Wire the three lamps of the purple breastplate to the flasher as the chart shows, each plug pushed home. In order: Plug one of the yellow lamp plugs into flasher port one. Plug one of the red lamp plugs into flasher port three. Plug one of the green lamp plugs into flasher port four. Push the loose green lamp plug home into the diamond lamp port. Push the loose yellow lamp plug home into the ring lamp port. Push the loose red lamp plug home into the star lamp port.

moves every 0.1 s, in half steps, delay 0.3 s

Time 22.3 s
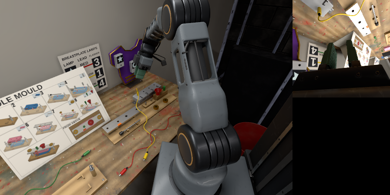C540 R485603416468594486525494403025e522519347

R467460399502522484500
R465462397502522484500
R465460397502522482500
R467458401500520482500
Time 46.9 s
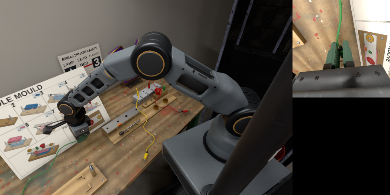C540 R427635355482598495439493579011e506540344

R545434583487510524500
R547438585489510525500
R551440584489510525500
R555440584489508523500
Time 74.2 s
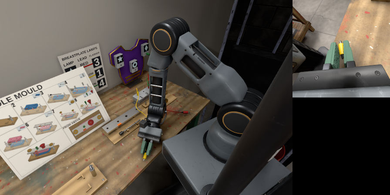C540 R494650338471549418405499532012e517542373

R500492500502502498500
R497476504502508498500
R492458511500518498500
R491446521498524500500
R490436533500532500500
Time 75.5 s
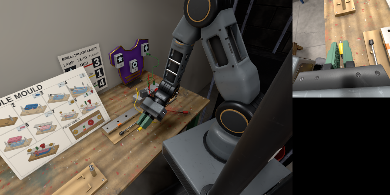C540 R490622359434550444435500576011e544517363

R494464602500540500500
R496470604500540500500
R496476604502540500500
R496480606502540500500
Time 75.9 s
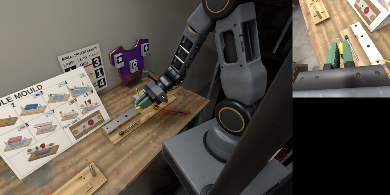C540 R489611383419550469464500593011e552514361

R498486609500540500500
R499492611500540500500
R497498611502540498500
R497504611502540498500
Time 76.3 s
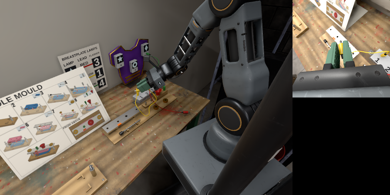C540 R488606406413550494493500600011e554514363

R498510609500542500500
R498518607500542500500
R498524603502542498500
R497532600502542498500
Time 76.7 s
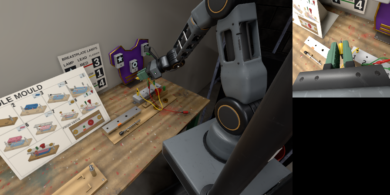C540 R488606426415550516519500598011e552518369

R495540594500542498500
R495542580500538498500
R495540566500532498500
R495538550500526500500
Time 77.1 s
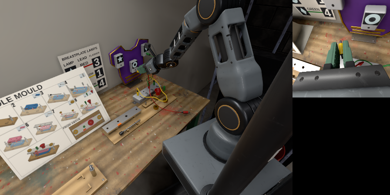C540 R487611449424550542548500588011e548525378

R495534538502520500500
R497526524502512498500
R496518514500506498500
R497508508
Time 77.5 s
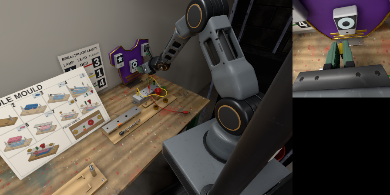C540 R486620463436549558567501574011e543532384

hold
hold
hold
R498500502
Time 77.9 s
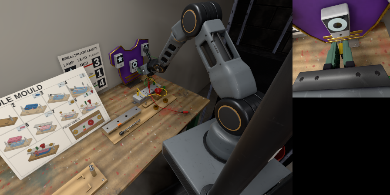C540 R486622465438550560570500572011e542534385

R495500505
R493500507
R493500509
R493500507
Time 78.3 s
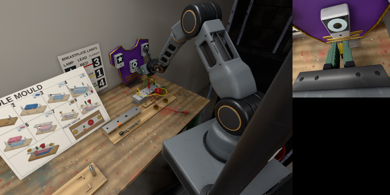C540 R485622466438550560569500572011e542534386

R493500507
R493500507
R493500507
R493500505
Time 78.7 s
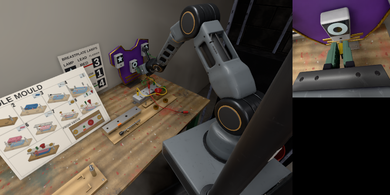C540 R484622467438550560569500572011e541535386

R491500507
R489500509
R487500510
R484500512
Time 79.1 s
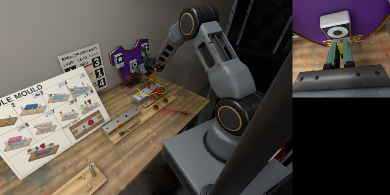C540 R483622469438550560570500572011e541536387

R482500512
R482500512
hold
R489498507
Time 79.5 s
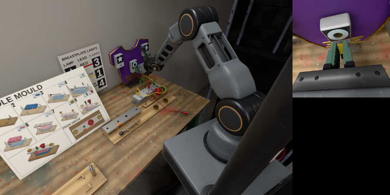C540 R481622470438551560570500572011e540537387

hold
R491498507
R496498501
R503500496
R503500496
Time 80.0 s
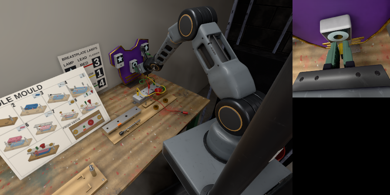C540 R481622470438551560570500572011e540537387

R503500496
hold
hold
R503500496500500500514
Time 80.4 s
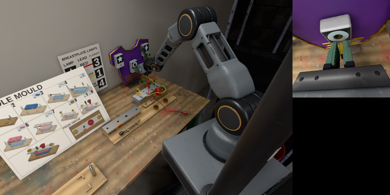C540 R481622470438550560570500572011e540537387

hold
hold
hold
R500500500
hold
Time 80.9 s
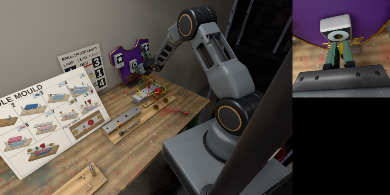C540 R482622469438550560570500572021e540537387

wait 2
R509492491498498498500
R519484480495496493500
R533478468494494487500
R542478457490490481500
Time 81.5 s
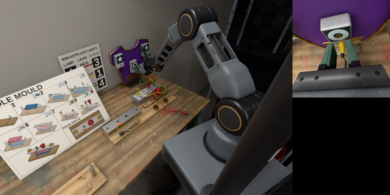C540 R482622469438550560569500572025e541536387

R556480441487488474500
R568484426484486470503
R576494417484484470500
R578506414484484470500
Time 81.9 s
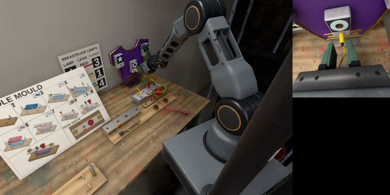C540 R490618461441560554565496576025e546526379

R578516412482484469500
R578520412482484467500
R578528414482484467500
R578534414484486470500
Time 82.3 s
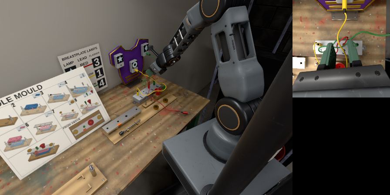C540 R506617444451578540555492583028e554517368

R576540415482484469500
R574542415482484467500
R573546419482484465500
R568548426480482465500
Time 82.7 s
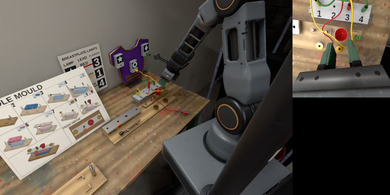C540 R523623425467591525543491590028e558513361

R559548437480482465500
R547544450482484465500
R533536464486486470500
R523528477487488476500
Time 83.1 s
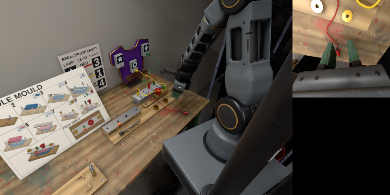C540 R537633409488599510529494595028e558513362

R514522488490492483500
R507516495494494487500
R503508496
R500502498
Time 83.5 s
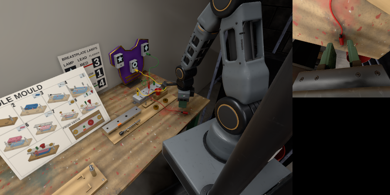C540 R544640402508600500519499598028e554516367

hold
hold
R500510500500504500500
R502524500500510500500
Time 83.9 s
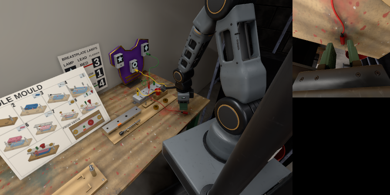C540 R545642402512599498517500599028e553517368

R504538503500514500500
R503544504500514500500
R504540503500510500500
R502532500
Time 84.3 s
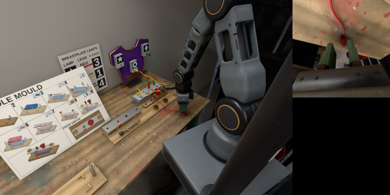C540 R545647402512599497523500597028e552520372

R500520500
R500512502
hold
hold
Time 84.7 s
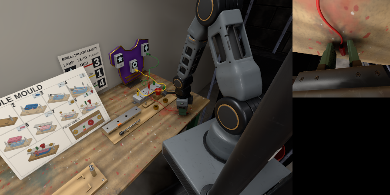C540 R545654402512599497528500596028e550524379

R500504500500500500472
R500502500
hold
hold
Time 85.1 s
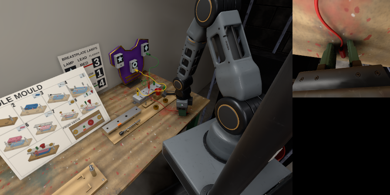C540 R545654402511599497528499596028e550524379

hold
hold
hold
hold
hold
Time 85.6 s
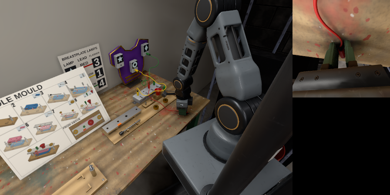C540 R545654402511599497528499596012e550524379

R498488498498494500500
R496472497498488500500
R492458497500480500500
R488448496500472500500
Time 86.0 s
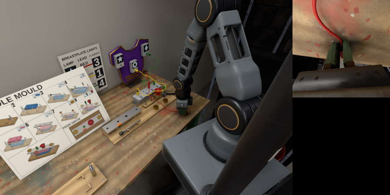C540 R545653402512599497526500597011e550524378

R482438498500464500500
R478432501500456500500
R471432502500452500500
R467434506500452500500
